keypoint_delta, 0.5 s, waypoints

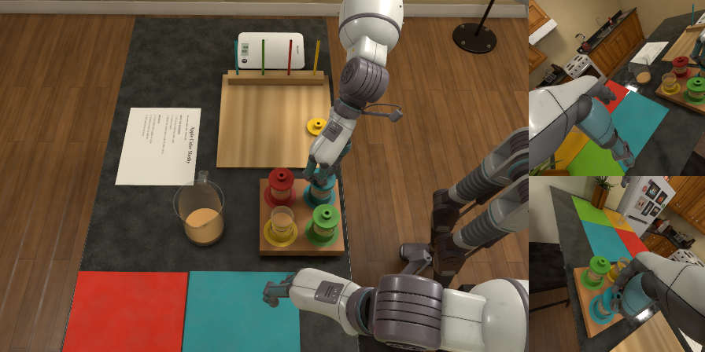R 158 981 635, 2 100 -2, -71 0 -71, 14, tips 22 42 152, 30 75 154, 5 77 154. L 94 828 253, 0 100 1, 90 0 -43, 119, tips 21 14 152, 30 -130 154, 6 -130 154. Base. Camera 1125, 1 84 54, 100 -1 0

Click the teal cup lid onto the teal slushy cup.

R500500500503499503496499497t500500499i501501500m500502501 L499501500501500500501500500 B500500500
